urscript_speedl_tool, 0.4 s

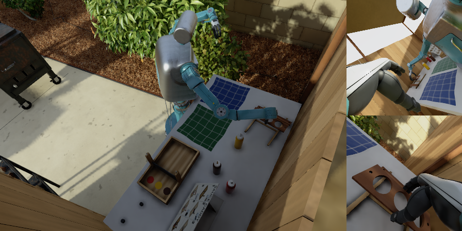R 480 1255 800, 0 100 0, 68 0 74, 67, tips 15 4 124, 22 86 125, 4 87 125. L 206 1042 1498, 12 77 -63, -15 64 75, 90, tips 15 6 125, 21 -99 125, 4 -99 125. Base. Camera 1330, -12 81 58, 99 15 0

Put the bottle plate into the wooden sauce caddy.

speedl(in_tool([0.115, 0.027, -0.170, -0.16, -0.02, 0.07]), a=5) # right
rq_move(116) # right
set_thumb([0.000, 0.000, 0.000]) # right
set_index([0.000, 0.000, 0.000]) # right
set_middle([0.000, 0.000, 0.000]) # right
speedl(in_tool([0.000, 0.000, 0.000, 0.00, 0.00, 0.00]), a=5) # left
rq_move(16) # left
set_thumb([0.000, 0.000, 0.000]) # left
set_index([0.000, 0.000, 0.000]) # left
set_middle([0.000, 0.000, 0.000]) # left
set_base([0.000, 0.000, 0.000])
